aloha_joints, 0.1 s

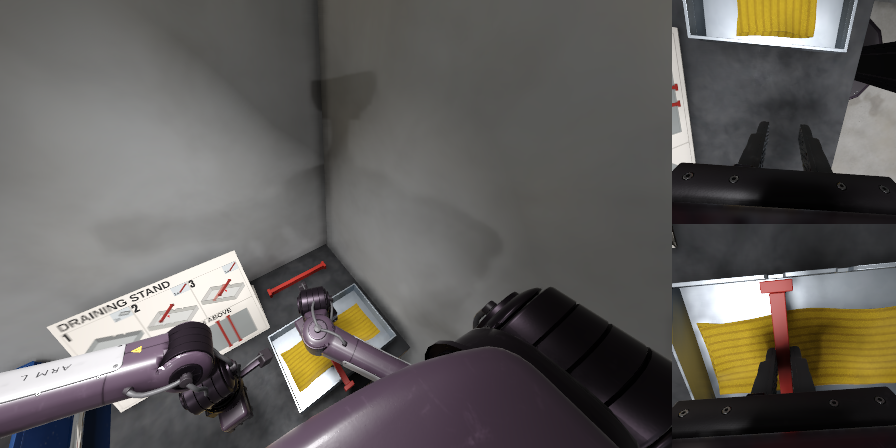R joints -6 8 -34 102 52 -94 159, 364 -119 920, 0 0 -100, 7 -100 0, 14. L joints 83 30 -120 120 -63 -22 -90, 297 106 982, 0 0 -100, -100 -6 0, 34. Torso joints 930. Base. Camera 124 -41 1644, 61 -35 -71, -50 -87 0
[1.450, 0.530, -2.096, 2.099, -1.103, -0.378, -1.576, 0.30, -0.106, 0.140, -0.587, 1.779, 0.910, -1.641, 2.767, 0.12, 0.930, 0.000, 0.000, 0.000]

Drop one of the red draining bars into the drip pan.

[1.450, 0.530, -2.096, 2.100, -1.103, -0.379, -1.574, 0.30, -0.061, 0.113, -0.567, 1.731, 0.897, -1.648, 2.754, 0.00, 0.931, 0.000, 0.000, 0.000]
